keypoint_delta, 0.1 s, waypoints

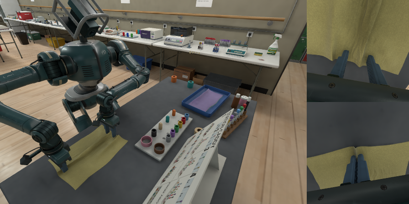R -365 584 384, 0 100 0, -84 0 55, 2. L -219 584 593, -1 100 0, -83 0 55, 39. Base. Camera 1333, 1 55 84, 100 -1 0

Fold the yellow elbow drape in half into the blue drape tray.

R500501499504499498496499503 L498502501496500504507500496 B500500500
